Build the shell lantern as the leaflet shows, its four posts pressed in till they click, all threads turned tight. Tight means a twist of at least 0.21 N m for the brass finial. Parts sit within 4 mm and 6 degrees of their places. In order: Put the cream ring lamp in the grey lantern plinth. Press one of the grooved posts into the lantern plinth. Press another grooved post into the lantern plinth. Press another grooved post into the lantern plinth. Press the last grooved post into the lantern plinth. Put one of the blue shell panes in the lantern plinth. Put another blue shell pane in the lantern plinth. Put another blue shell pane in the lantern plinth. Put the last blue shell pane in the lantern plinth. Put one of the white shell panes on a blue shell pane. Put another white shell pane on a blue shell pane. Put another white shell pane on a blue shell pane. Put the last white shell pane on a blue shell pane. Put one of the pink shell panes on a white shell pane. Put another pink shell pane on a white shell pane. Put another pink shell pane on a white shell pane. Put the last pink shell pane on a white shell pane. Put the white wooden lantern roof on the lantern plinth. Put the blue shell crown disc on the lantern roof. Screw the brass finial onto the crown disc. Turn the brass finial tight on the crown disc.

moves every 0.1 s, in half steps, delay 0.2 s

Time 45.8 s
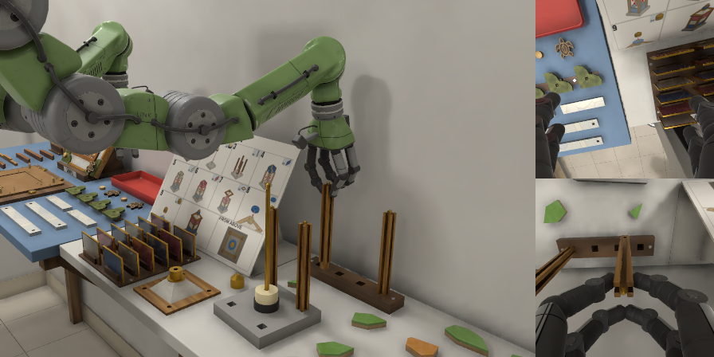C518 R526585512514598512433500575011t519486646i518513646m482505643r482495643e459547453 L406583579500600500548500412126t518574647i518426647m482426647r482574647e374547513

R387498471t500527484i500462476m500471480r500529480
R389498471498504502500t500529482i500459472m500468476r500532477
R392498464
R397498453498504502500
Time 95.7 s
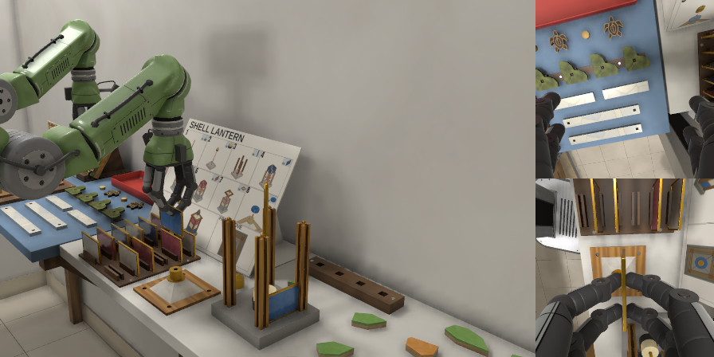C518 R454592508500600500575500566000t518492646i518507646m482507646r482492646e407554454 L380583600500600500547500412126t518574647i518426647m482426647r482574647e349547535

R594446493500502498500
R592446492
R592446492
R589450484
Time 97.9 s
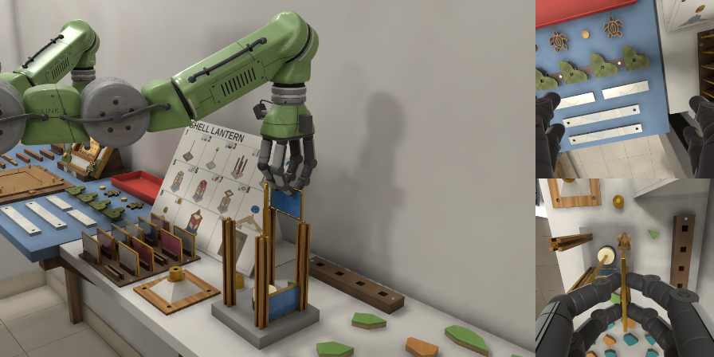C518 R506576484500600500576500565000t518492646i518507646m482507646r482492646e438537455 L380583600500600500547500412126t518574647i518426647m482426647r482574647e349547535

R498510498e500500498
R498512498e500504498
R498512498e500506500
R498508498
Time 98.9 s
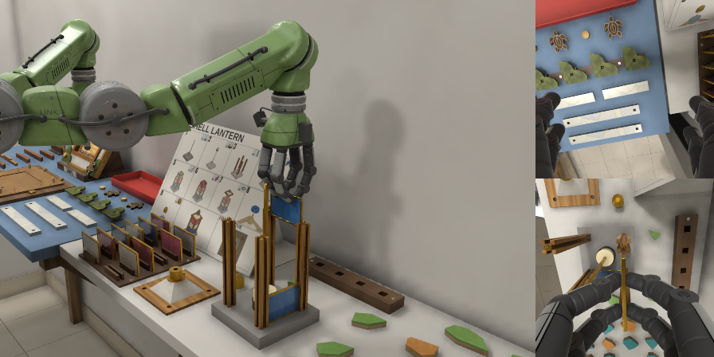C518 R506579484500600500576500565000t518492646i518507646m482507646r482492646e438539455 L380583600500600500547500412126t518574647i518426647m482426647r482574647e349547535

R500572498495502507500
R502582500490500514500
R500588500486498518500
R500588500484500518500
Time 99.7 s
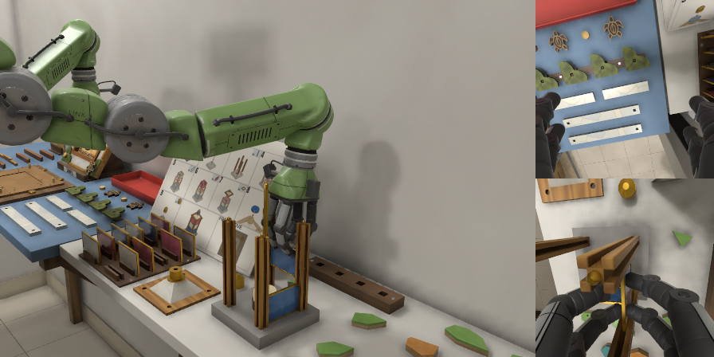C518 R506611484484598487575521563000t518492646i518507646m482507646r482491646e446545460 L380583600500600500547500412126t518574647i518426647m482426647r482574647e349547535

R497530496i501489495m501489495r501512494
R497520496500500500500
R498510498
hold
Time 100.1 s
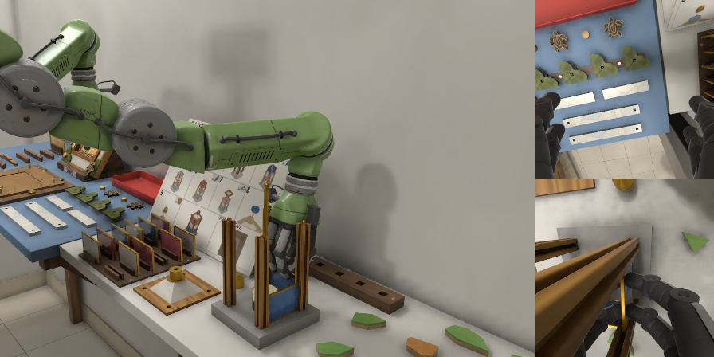C518 R506618484483598486575522563000t518491646i518507646m482507646r482491646e447547461 L380583600500600500547500412126t518574647i518426647m482426647r482574647e349547535

hold
hold
hold
hold
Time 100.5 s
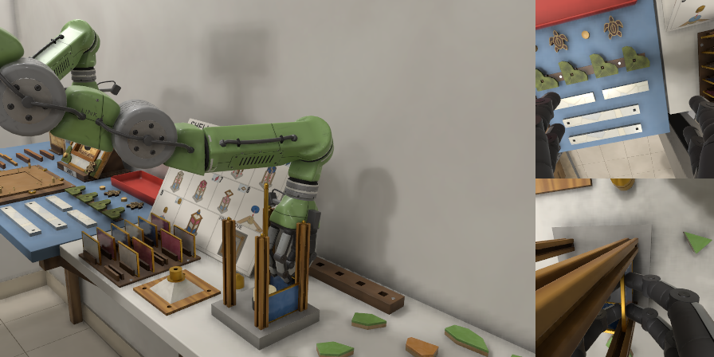C518 R506619484483598486575522563000t518491646i518507646m482507646r482491646e447547461 L380583600500600500547500412126t518574647i518426647m482426647r482574647e349547535

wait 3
Rt500505498i500494498m500495498r500506498
Rt500499500i500499500m500499500r500501500
Ri500501500m500501500r500499500
Rt500499500i500502500m500502500r500499500
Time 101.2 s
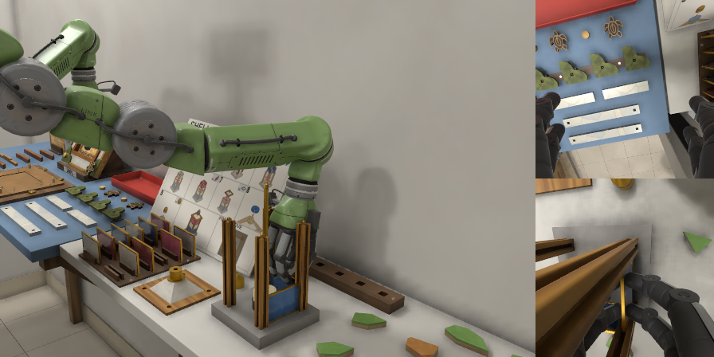C518 R506619484483598486575522563001t518490647i518507646m482508646r482490647e447547461 L380583600500600500547500412126t518574647i518426647m482426647r482574647e349547535

Rt500498500i500502500m500502500r500498500
Rt500497500i500503500m500503500r500497500
hold
Ri500503500m500503500
Ri500503500m500503500
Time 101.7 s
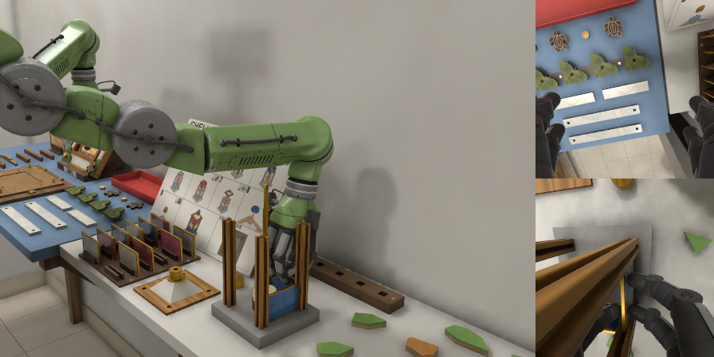C518 R506619484483598486575522563009t518487647i518511646m482511646r482487647e447547461 L380583600500600500547500412126t518574647i518426647m482426647r482574647e349547535

Rt500499500r500499500
R498484500
R500460502
R502436502
R500420500
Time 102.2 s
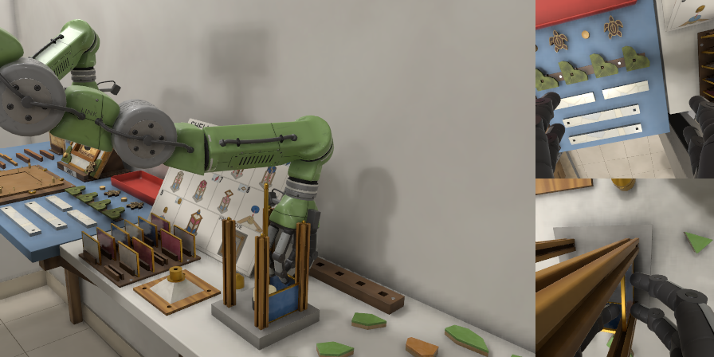C518 R506615484483598486575522563012t518486647i518514646m482514646r482486647e446546461 L380583600500600500547500412126t518574647i518426647m482426647r482574647e349547535

R498418500500498500500
R500426502500496500500
R505438505500488502500
R512450513500478502500
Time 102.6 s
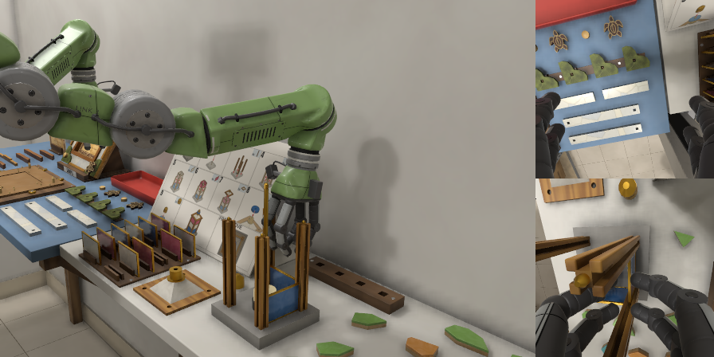C518 R507599485484598486574521564012t518486647i518514646m482514646r482486647e446541461 L380583600500600500547500412126t518574647i518426647m482426647r482574647e349547535

R517458520502470500500
R519460524502464498500
R522460525502462498500e515454522 Le500502502
R520460526502462498500
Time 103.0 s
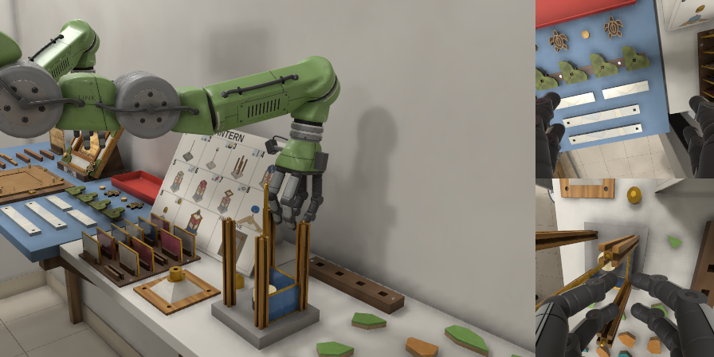C518 R510590489487598484559520578012t518486647i518514646m482514646r482486647e449533464 L380583600500600500547500412126t518574647i518426647m482426647r482574647e349547535

R516462526504462499500
R511468525504462499500
R505472525502460500500
R498480527502460500500
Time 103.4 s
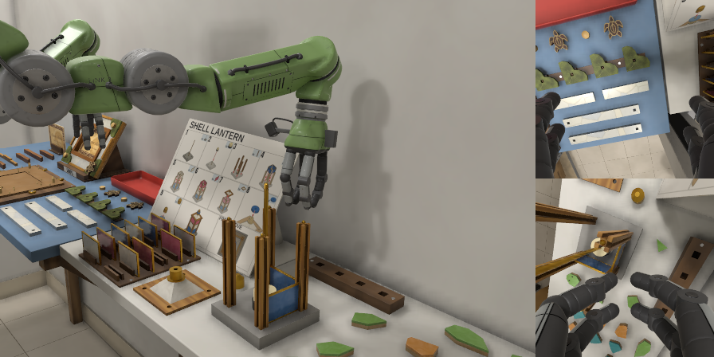C518 R514583494492598483539519590012t518486647i518514646m482514646r482486647e451525468 L380583600500600500547500412126t518574647i518426647m482426647r482574647e349547535

R492484527502462500500
R481492527502462500500
R471500526502462502500
R461508527502462502500
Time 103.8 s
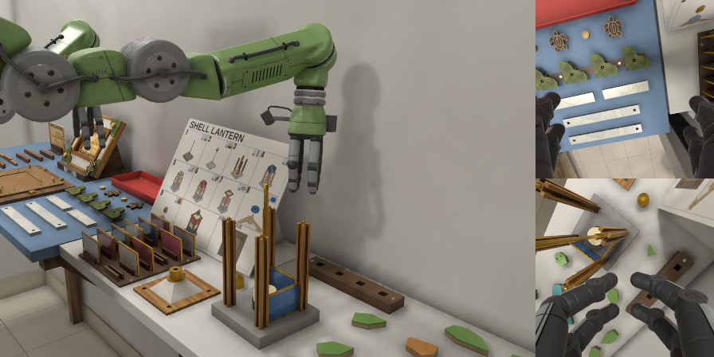C518 R513579501497598483508517598012t518486647i518514646m482514646r482486647e449523471 L380583600500600500547500412126t518574647i518426647m482426647r482574647e349547535

R456514530502462502500
R449518529503460504500
R447520529503462504500
R447522529503462504500
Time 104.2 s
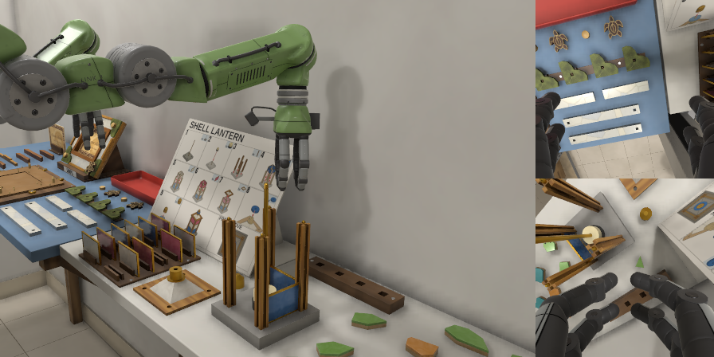C518 R506582507501599484483516597012t518486647i518514646m482514646r482486647e442527472 L380583600500600500547500412126t518574647i518426647m482426647r482574647e349547535

R447522529503462504500
R447520529503462504500
R447520529503462504500
R447520529503462504500
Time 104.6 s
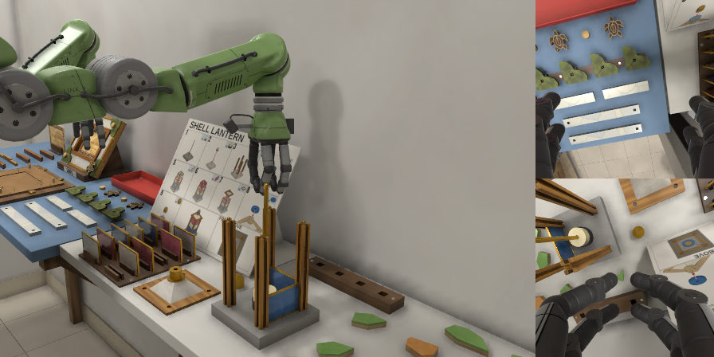C518 R495586514502599486456514589012t518486647i518514646m482514646r482486647e434532473 L380583600500600500547500412126t518574647i518426647m482426647r482574647e349547535

R447522529503462504500
R447520529503460504500
R447522529501460504500
R447520529501462504500
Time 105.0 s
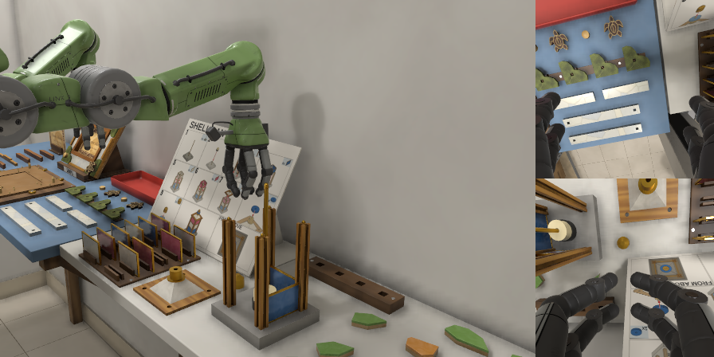C518 R484591520504599488432511573012t518486647i518514646m482514646r482486647e427536473 L380583600500600500547500412126t518574647i518426647m482426647r482574647e349547535

R447520529503462504500
R447520529503462504500
R447520527503462504500
R449522527503462504500
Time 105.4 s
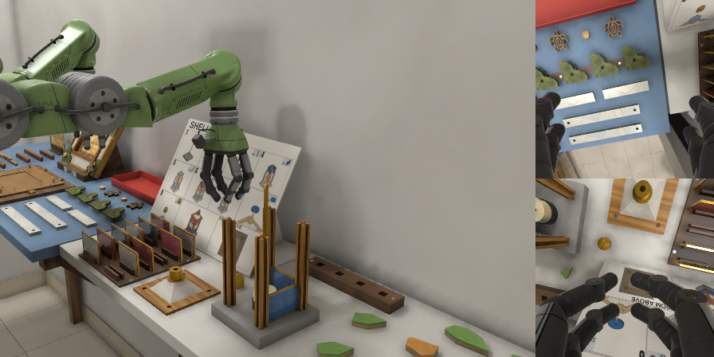C518 R472596528504599490412509548012t518486647i518514646m482514646r482486647e421539474 L380583600500600500547500412126t518574647i518426647m482426647r482574647e349547535

R449522529503462504500
R449520529502462502500
R447520529503462504500
R447522527503462504500
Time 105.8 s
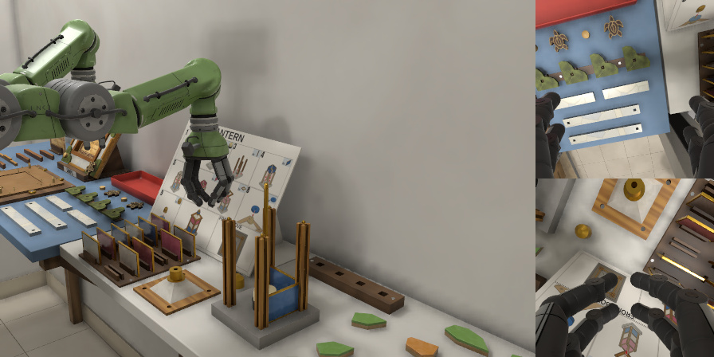C518 R461601535505600493403506521012t518486647i518514646m482514646r482486647e416541475 L380583600500600500547500412126t518574647i518426647m482426647r482574647e349547535

R447520529505460503500
R447520529505460503500
R449520529503462504500
R449520527503462504500
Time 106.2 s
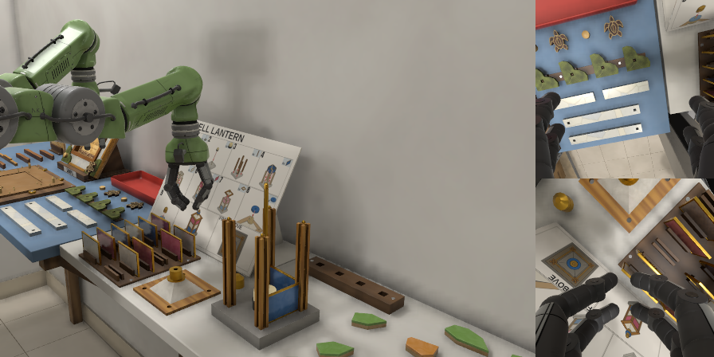C518 R452605541504600495400504496012t518486647i518514646m482514646r482486647e411543476 L380583600500600500547500412126t518574647i518426647m482426647r482574647e349547535

R449520529503462504500
R447520529503462504500
R461516522502470502500
R481508509
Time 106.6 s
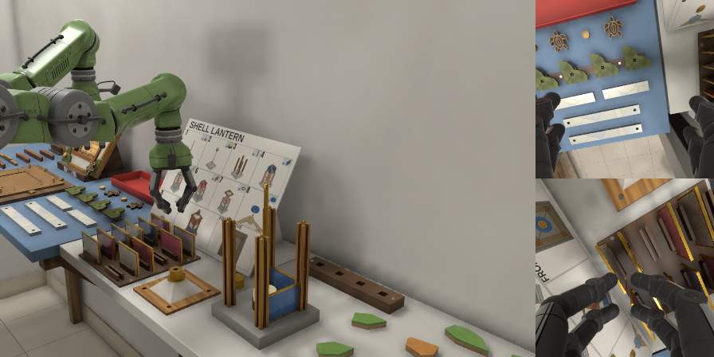C518 R441610547503600497405502468012t518486647i518514646m482514646r482486647e408545479 L380583600500600500547500412126t518574647i518426647m482426647r482574647e349547535

hold
hold
hold
hold
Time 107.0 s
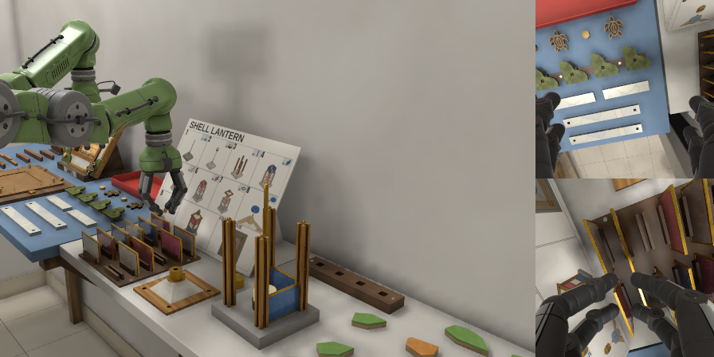C518 R437611550502600498409501459012t518486647i518514646m482514646r482486647e407545479 L380583600500600500547500412126t518574647i518426647m482426647r482574647e349547535

hold
hold
hold
R479508509500484502500
R461516522503468504500
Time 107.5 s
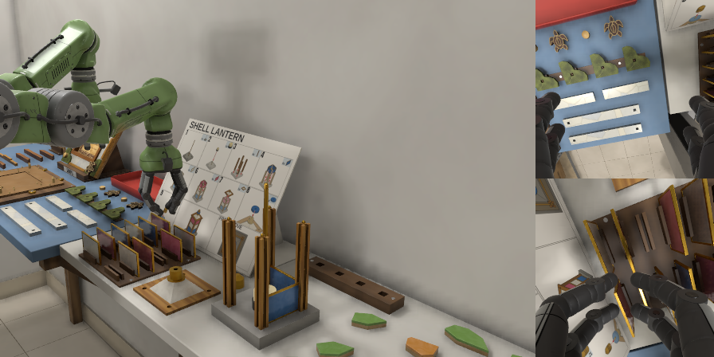C518 R437611550502600498409502459012t518486647i518514646m482514646r482486647e407545479 L380583600500600500547500412126t518574647i518426647m482426647r482574647e349547535

R451520527503462504500
R453520527502466502500
R464522519502474502500
R477526511502482502500
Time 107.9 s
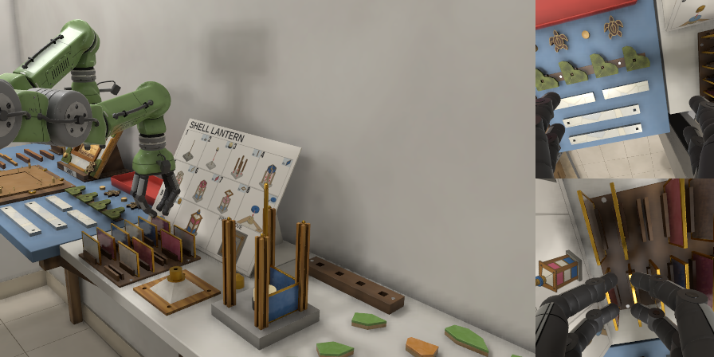C518 R428616555501600499421500439012t518486647i518514646m482514646r482486647e405545482 L380583600500600500547500412126t518574647i518426647m482426647r482574647e349547535

R488532504
R496532499
R499522496
R500506498
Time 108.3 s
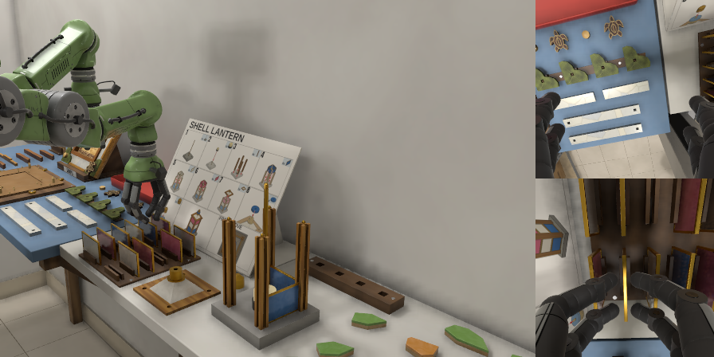C518 R425621557500600500426500433012t518486647i518514646m482514646r482486647e404547484 L380583600500600500547500412126t518574647i518426647m482426647r482574647e349547535

hold
hold
Rt500503500i500498500m500498500r500503500
Rt500506500i500496500m500496500r500505500
Ri500496500r500505500
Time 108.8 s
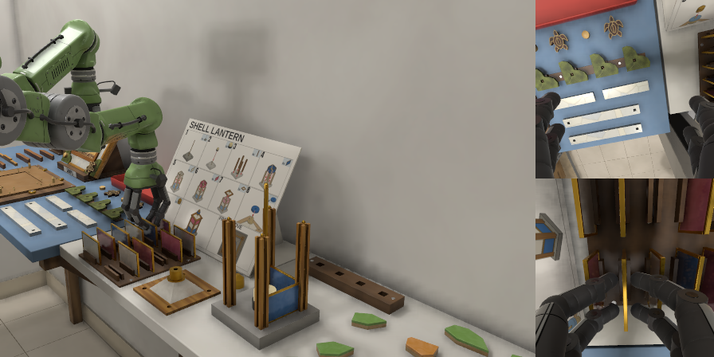C518 R425623557500600500426500433011t518486647i518514646m482514646r482486647e404548484 L380583600500600500547500412126t518574647i518426647m482426647r482574647e349547535

Rt500506500i500496500m500496500r500506500
Rt500505500i500495500m500496500r500506500
Rt500501500i500500501m500496500
Rt500503498i500495498m500496498r500505498
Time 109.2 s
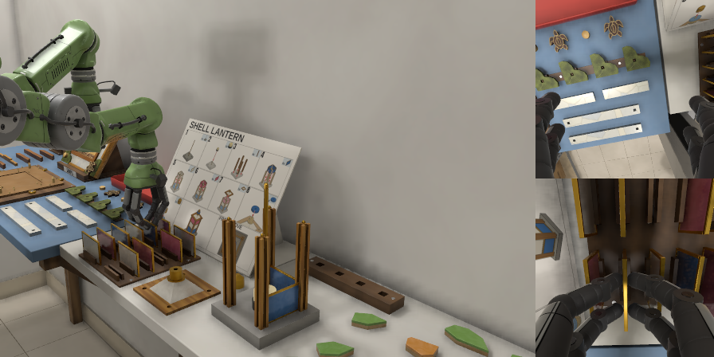C518 R425623557500600500426500433002t518492647i518510647m482510647r482491647e404547484 L380583600500600500547500412126t518574647i518426647m482426647r482574647e349547535

Rt500507496i500490495m500491495r500509495
R500494498t500510495i500485493m500487494r500513493
R500468498i500487493m500487494
R500438498i500487494
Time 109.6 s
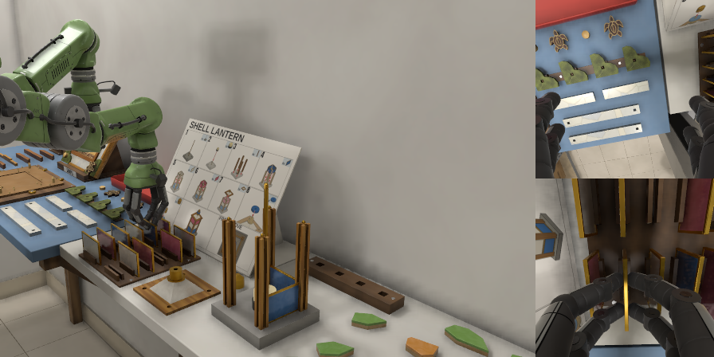C518 R425623557500600500426500433000t518493646i518509646m482509646r482493647e404547484 L380583600500600500547500412126t518574647i518426647m482426647r482574647e349547535

R499416496
R505410489
R519420473
R536438455
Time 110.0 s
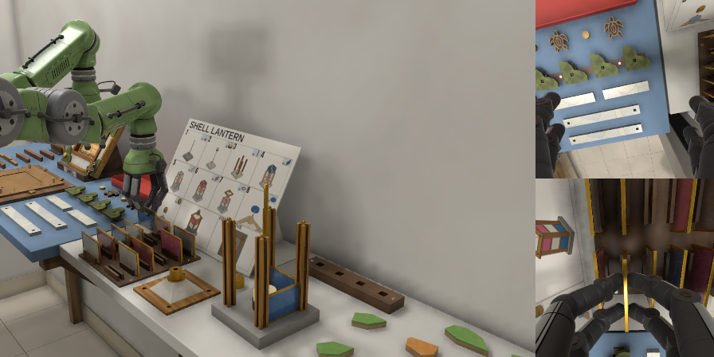C518 R425610557500600501426500433000t518493646i518509646m482509646r482493647e404543482 L380583600500600500547500412126t518574647i518426647m482426647r482574647e349547535

R554458434
R566472418
R569480412e515490447 Le500502502
R571480412498502500500
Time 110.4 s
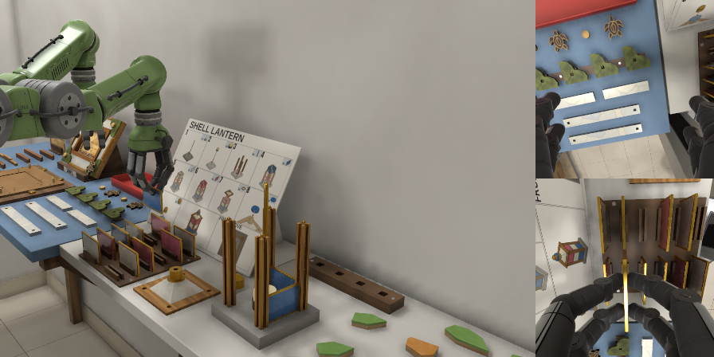C518 R436598545500600501426501433000t518493646i518509646m482509646r482493647e406541473 L380583600500600500547500412126t518574647i518426647m482426647r482574647e349547535

R571480414
R569482414e513504460
R569480414e513506464
R571480414e516508468
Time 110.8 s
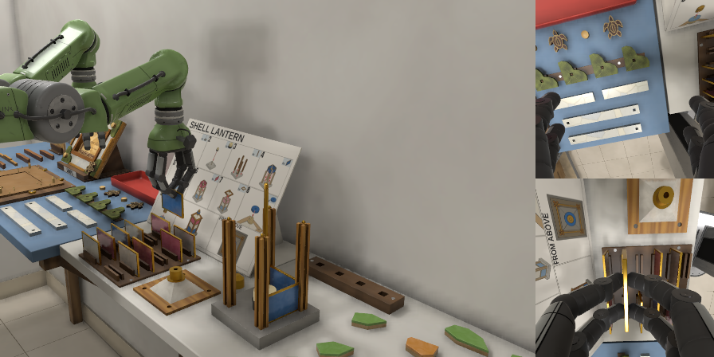C518 R451593527500600501425500433000t518493646i518509646m482509646r482493647e408540463 L380583600500600500547500412126t518574647i518426647m482426647r482574647e349548535

R573478413e518504471
R571480412498502500500e519502475
R569480414e521496477
R566482418e524498481
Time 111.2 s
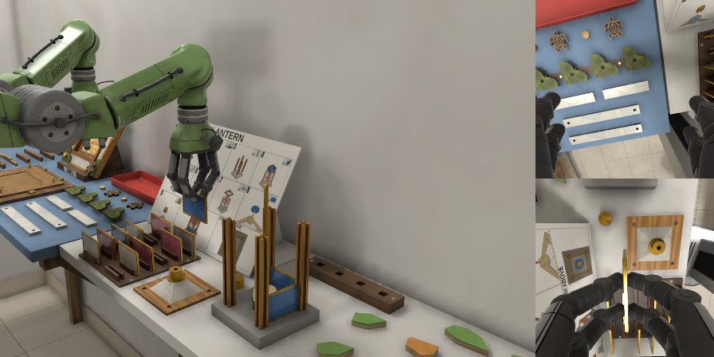C518 R464590512499600501425500434000t518493646i518509646m482509646r482493647e412541456 L380583600500600500547500412126t518574647i518426647m482426647r482574647e349548535

R555484432e522496485
R541488446
R522492471
R507496489500502498500
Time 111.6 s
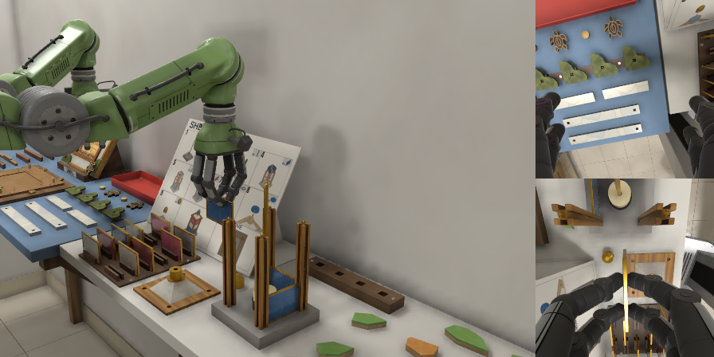C518 R477586497499600501425500434000t518493646i518509646m482509646r482493647e416540453 L380583600500600500547500412126t518574647i518426647m482426647r482574647e349548535

hold
hold
hold
hold
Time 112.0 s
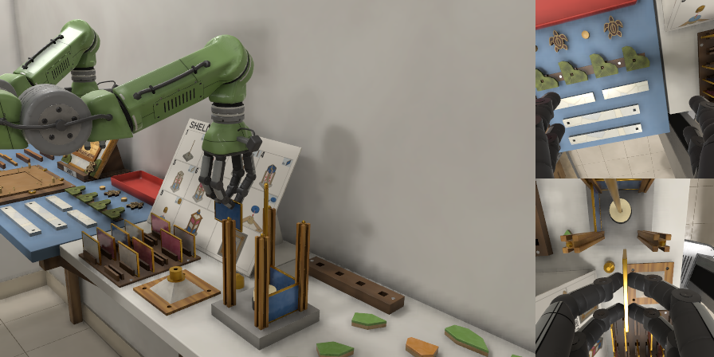C518 R479585494500600501424500435000t518493646i518509646m482509646r482493647e416540452 L380583600500600500547500412126t518574647i518426647m482426647r482574647e349548535

hold
R498500498
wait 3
B496503500
B487510500
